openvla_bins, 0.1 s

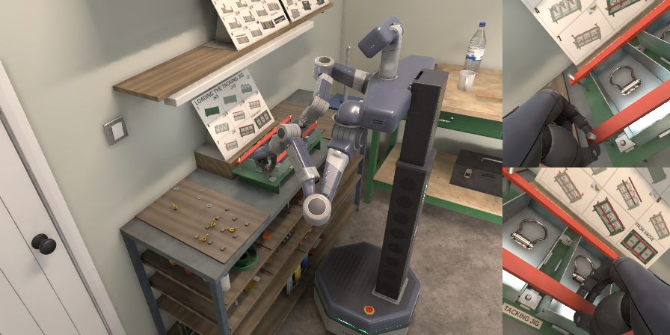R 191 -105 1711, 9 80 59, -80 -29 52, 15, tips 14 32 124, 24 62 125, 6 63 125, -10 43 56, -22 41 51. L 64 6 1561, 7 82 57, 83 27 -49, 7, tips 16 -31 124, 16 -60 126, 7 -45 63, -10 -43 56, -22 -42 51. Base. Camera 1038, -7 -82 -57

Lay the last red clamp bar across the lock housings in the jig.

128 128 128 128 128 128 43 127 125 128 128 130 128 128 130 129 128 128 128 128 128 128 128 128 128 128 128 128 21 127 131 128 128 125 129 128 128 128 128 128 128 128 128 128 128 128 128
